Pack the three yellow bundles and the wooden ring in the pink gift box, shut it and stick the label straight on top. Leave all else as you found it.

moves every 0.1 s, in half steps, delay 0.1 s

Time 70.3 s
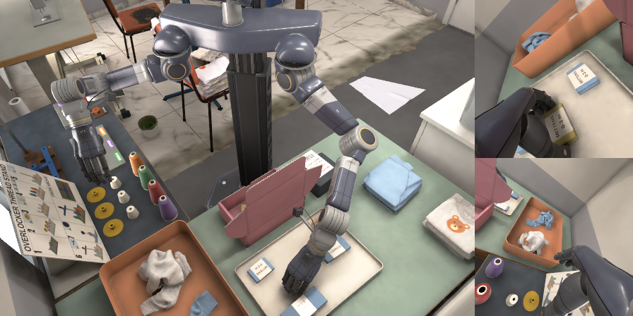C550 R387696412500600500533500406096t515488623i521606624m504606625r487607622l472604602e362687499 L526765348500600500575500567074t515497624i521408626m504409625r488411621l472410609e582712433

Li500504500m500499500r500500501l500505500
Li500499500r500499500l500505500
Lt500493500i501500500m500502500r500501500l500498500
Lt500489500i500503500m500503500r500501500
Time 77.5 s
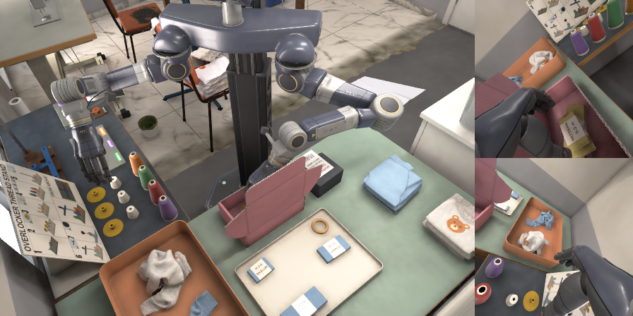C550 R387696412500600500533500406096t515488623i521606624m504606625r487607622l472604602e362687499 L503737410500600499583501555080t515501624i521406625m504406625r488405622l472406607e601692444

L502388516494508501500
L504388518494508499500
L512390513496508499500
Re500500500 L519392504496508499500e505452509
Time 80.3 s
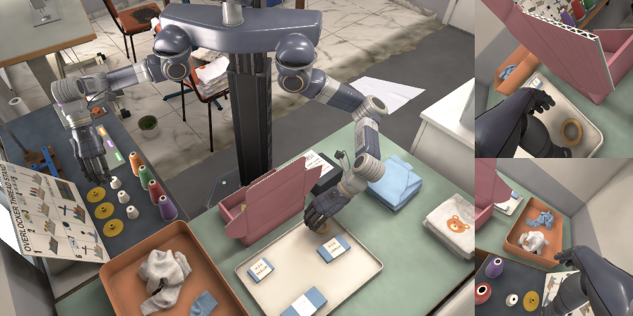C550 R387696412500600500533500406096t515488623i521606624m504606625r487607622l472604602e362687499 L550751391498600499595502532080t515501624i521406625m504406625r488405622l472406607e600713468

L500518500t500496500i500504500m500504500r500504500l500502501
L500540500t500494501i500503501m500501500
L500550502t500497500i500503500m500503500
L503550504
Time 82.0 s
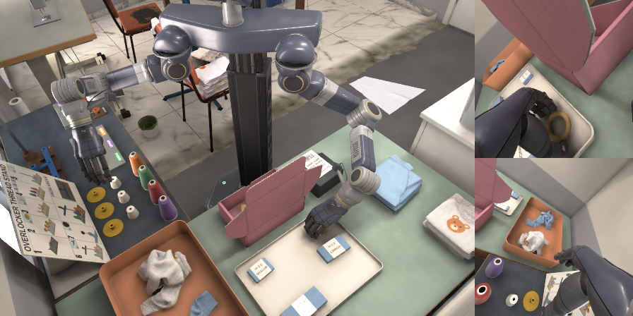C550 R387696412500600500533500406096t515488623i521606624m504606625r487607622l472604602e362687499 L550765391498600499595502532055t515489624i521419625m504418625r488418622l472418609e597719470

Lm500505500r500505500l500504500
Lt500499500m501500500r500505500l500504500
Lt501493500i500502500
Lt501489499i500505500m500501500
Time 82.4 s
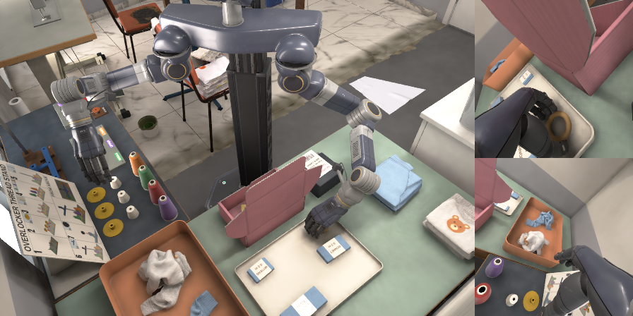C550 R387696412500600500533500406096t515488623i521606624m504606625r487607622l472604602e362687499 L550765391498600499595502532054t515489625i521420625m504421625r488424622l472423609e597719470

Lt501487499i500506500m499503500
Lm499504499
Lt500488499i500508499m500506499r500502500l500501500
Li500509499
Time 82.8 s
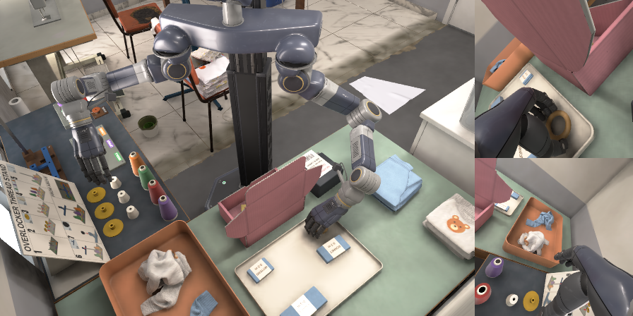C550 R387696412500600500533500406096t515488623i521606624m504606625r487607622l472604602e362687499 L550765391498600499595502532052t515487625i521420626m504420626r488425622l472423609e597719470

Ll500501500
Li500508499m500504499
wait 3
L500502500
hold
hold
L500476502
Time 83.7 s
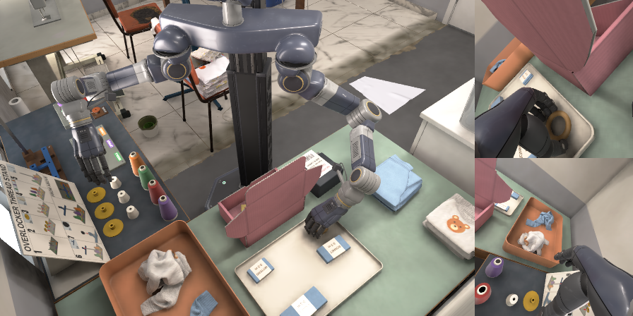C550 R387696412500600500533500406096t515488623i521606624m504606625r487607622l472604602e362687499 L550765391499600499595502532052t515487625i521421625m504421625r488427622l472424609e597719470

L500448502
L498418498500498500500
L493398495498494500500e521458479
L489388491498492500500e523452475
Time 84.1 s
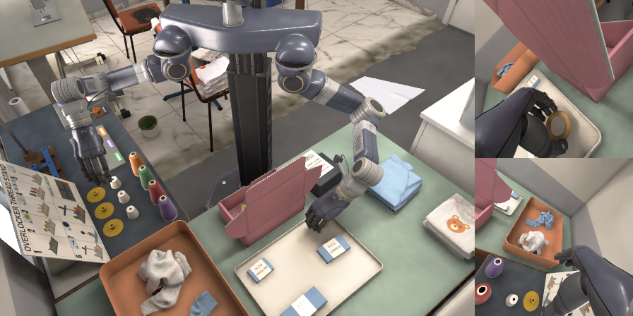C550 R387696412500600500533500406096t515488623i521606624m504606625r487607622l472604602e362687499 L550755390499600499594502533051t515487625i521421625m504421625r488427622l472424609e599715469

L487388490498490500500e520450471
L487390490498490500500e518446467
L486390488496490501500e518442469
L484388488496490501500
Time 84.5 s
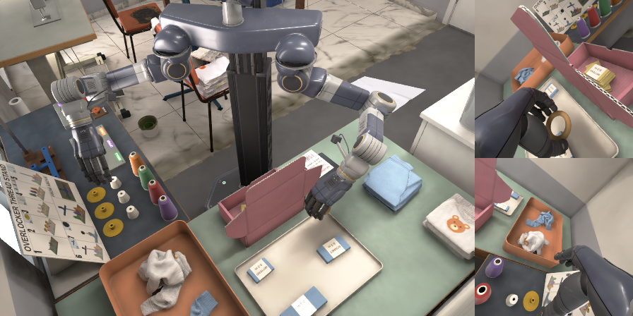C550 R387696412500600500533500406096t515488623i521606624m504606625r487607622l472604602e362687499 L547728388499600497592502540051t515487625i521421625m504421625r488427622l472424609e604704463

L483390490498490500500
L475392493498488500500e505434461
L466396498496488501500e504432467
L450402504494488503500e498434466
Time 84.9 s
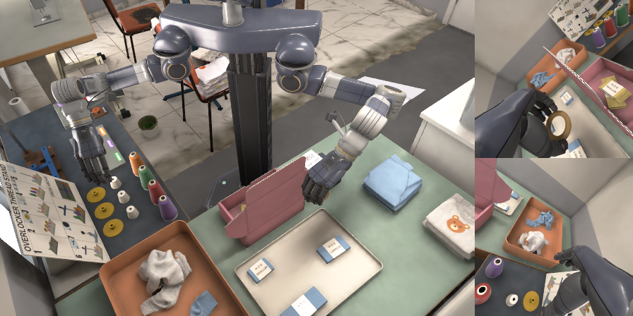C550 R387696412500600500533500406096t515488623i521606624m504606625r487607622l472604602e362687499 L542704385499600495588503548051t515487625i521421625m504421625r488427622l472424609e606690455

L439408510495488505500e491438463
L427418516495488505500e489436463
L418430523495486505500
L409448528495486505500
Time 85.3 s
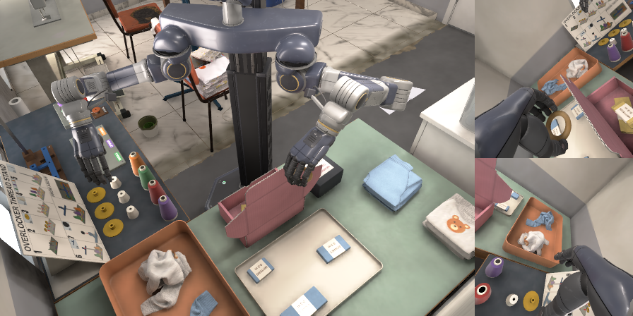C550 R387696412500600500533500406096t515488623i521606624m504606625r487607622l472604602e362687499 L528685387497600490583507555051t515487625i521421625m504421625r488427622l472424609e605676448

L402466535495486505500e477442465
L400494541497484506500e473452463
L403518543499484506500e463480446
L413544544499484506500e457510437
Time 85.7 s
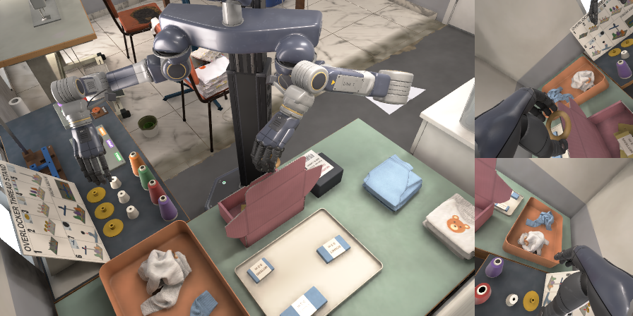C550 R387696412500600500533500406096t515488623i521606624m504606625r487607622l472604602e362687499 L506681395496599487576512564051t515487625i521421625m504421625r488427622l472424609e599664440

L425564544501482506500e456520439
L443580542503480506500
L462592537504480503500
L484602530506482503500
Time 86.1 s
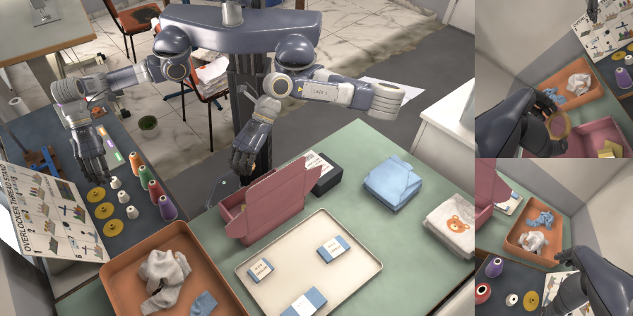C550 R387696412500600500533500406096t515488623i521606624m504606625r487607622l472604602e362687499 L492693403494599487568514572051t515487625i521421625m504421625r488427622l472424609e590665428

L503606524508482501500e492536489
L524606517508480499500e506540503
Re500500500 L538602511508480497500e516548514
L543600508508482497500e523554525
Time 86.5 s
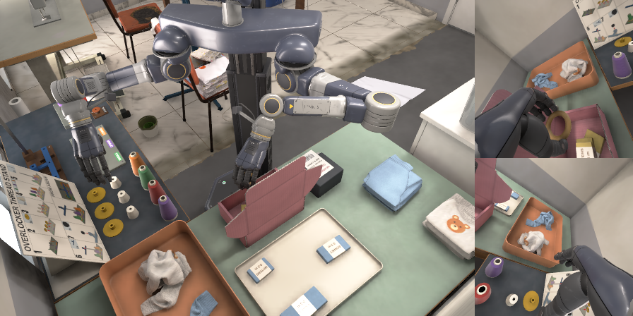C550 R387696412500600500533500406096t515488623i521606624m504606625r487607622l472604602e362687499 L493719408496600492555509583051t515487625i521421625m504421625r488427622l472424609e588673425

L541596507508484497500e522550527
L533578506508486497500
L525556505506490497500
L514530502
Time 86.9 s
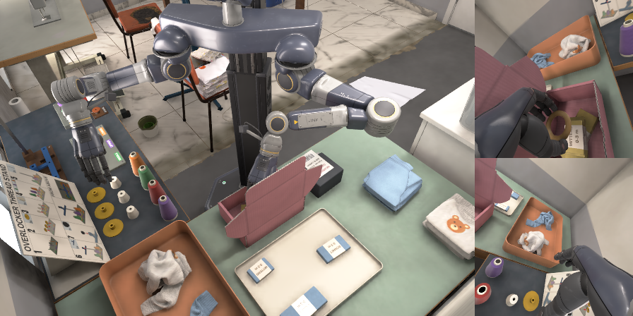C550 R387696412500600500533500406096t515488623i521606624m504606625r487607622l472604602e362687499 L501738410498600498545503589051t515487625i521421625m504421625r488427622l472424609e593683431

L506508501500498498500
hold
L500498502
L500502502
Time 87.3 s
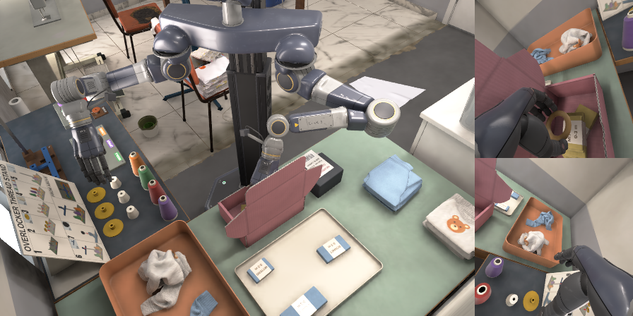C550 R387696412500600500533500406096t515488623i521606624m504606625r487607622l472604602e362687499 L502740410499600498544502590051t515487625i521421625m504421625r488427622l472424609e594686432

L500520502t502487498i499507499m501504499
L502540500
L502548500
L502548500
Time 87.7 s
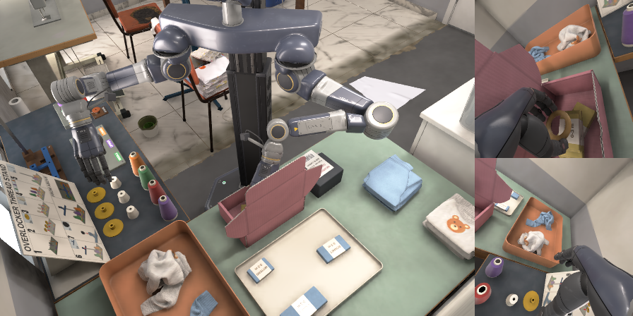C550 R387696412500600500533500406096t515488623i521606624m504606625r487607622l472604602e362687499 L502746409499600498544502590051t516487624i521420625m504421625r488427622l472424609e593689433

L500542500e499520504
L500532502t500488499
L500518502
hold
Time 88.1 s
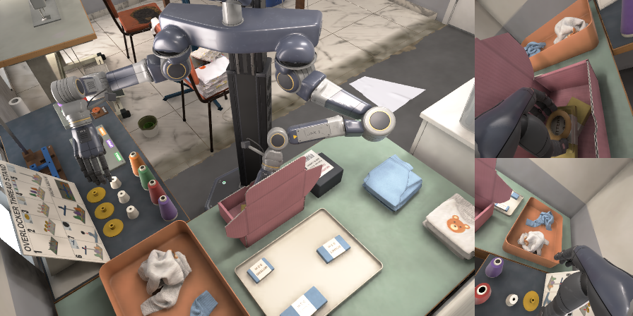C550 R387696412500600500533500406096t515488623i521606624m504606625r487607622l472604602e362687499 L502754409499600498544502590052t516487624i521420625m504421625r488427622l472424609e593694434

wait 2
Rt500508501i500492501m500492500r500492500l500494503 Lt500494500i500504500m500502500
Rt500512501i500488501m500488500r500488500l500491505 Lt500499500i500500501m500501500
Rt500513501i500487500m500488500r500488500 Lt500501500i500498500m500498500r500498500l500498500
Rt500512500i500489500m500488500r500488500l501494503 L502500502t500503500i500497500m500497500r500497500l500497500
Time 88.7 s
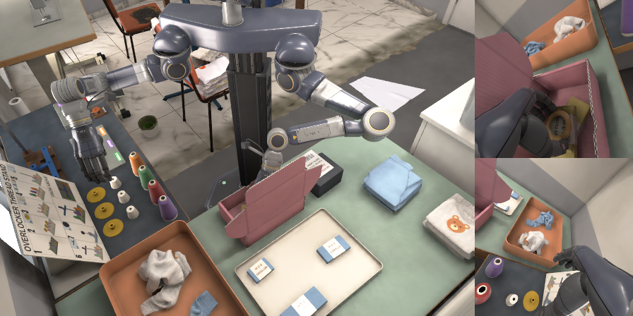C550 R387696412500600500533500406087t515496624i521597626m504599625r488599622l472599605e362687499 L502755409499600499544502590053t516488624i521419626m504421625r488427622l472424609e593694434

Rt500512500i500488500m500488500r500488500l501491503 Lt500504500i500496500m500496500r500495500l500495500
Rt500512500i500487500m500488500r500488500l501489502 Lt500504500i500497500
Rt500512500i500488500m500488500r500488500l500487501 Lt500504500i500499500m500497500
Rt500510500i500495500m500489500r500489500
